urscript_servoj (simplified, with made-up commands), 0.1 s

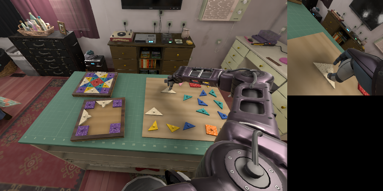R joints 79 72 -103 84 57 -40 55, 521 -445 903, 0 1 -100, 93 -38 0, 17, tips 13 18 105, 13 60 105, 6 37 62, -8 33 55, -18 33 50. Torso joints 701. Base. Head -28 48. Camera 115 -35 1422, 59 -31 -74, -47 -88 0
servoj([1.3852, 1.2512, -1.7985, 1.4600, 0.9991, -0.6920, 0.9555])
rq_move(201)
set_thumb([0.013, 0.018, 0.105])
set_index([0.013, 0.060, 0.105])
set_middle([0.006, 0.037, 0.062])
set_ring([-0.008, 0.033, 0.055])
set_little([-0.018, 0.033, 0.050])
set_torso([0.701])
set_base([0.000, 0.000, 0.0000])
set_head([-0.4874, 0.8363])

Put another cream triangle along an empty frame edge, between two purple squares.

servoj([1.3787, 1.2445, -1.8116, 1.4521, 0.9852, -0.6760, 0.9727])
rq_move(200)
set_thumb([0.013, 0.018, 0.104])
set_index([0.012, 0.060, 0.105])
set_torso([0.702])
set_base([0.000, 0.000, -0.0003])
